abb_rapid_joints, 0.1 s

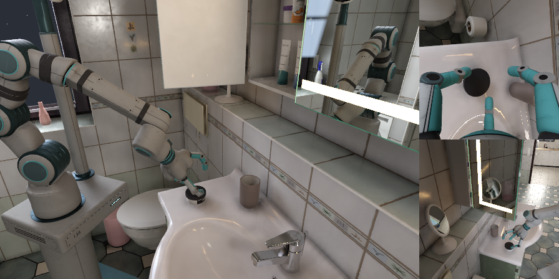R joints -25 -26 43 107 48 35 -17, 431 271 947, 25 58 -77, 95 1 32, 92, tips 0 -55 179, 49 28 179, -48 28 179. Camera 816 -493 1500, -36 84 -41, 92 38 -2
MoveAbsJ [-24.9,-26.2,42.8,107.0,47.6,34.8,-16.8], vmax, fine, tool0;
g_MoveTo 91.9;
Set_thumb [0.0,-54.8,178.6];
Set_index [49.4,28.2,178.9];
Set_middle [-48.2,27.8,179.1];

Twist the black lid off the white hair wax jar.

MoveAbsJ [-31.4,-20.4,35.4,107.4,26.9,37.0,6.5], vmax, fine, tool0;
g_MoveTo 85.2;
Set_thumb [0.0,-49.8,178.6];
Set_index [43.3,25.2,177.9];
Set_middle [-41.2,23.8,178.1];
